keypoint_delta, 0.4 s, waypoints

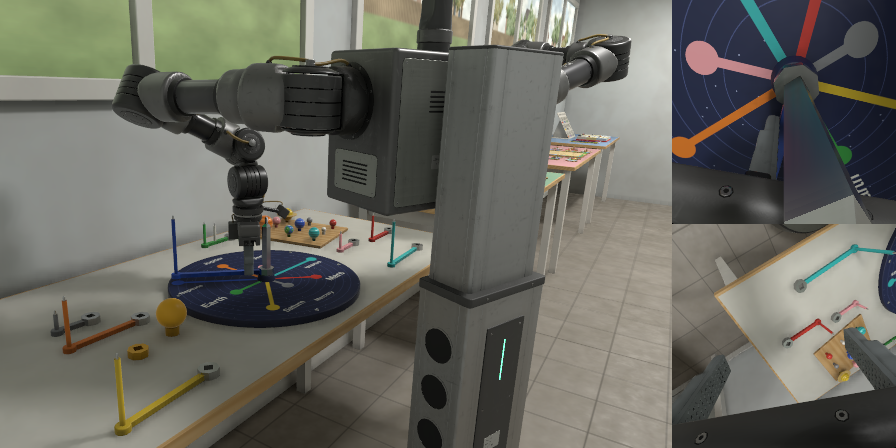R 424 164 1550, -40 91 -8, -65 -35 -68, 110. L -191 425 1148, 0 100 0, 22 0 -98, 11. Base. Camera 469, 1 26 97, 100 -3 0

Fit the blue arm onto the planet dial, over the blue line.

R421576482414485482521461433 L500500500497500511502500489 B500500500
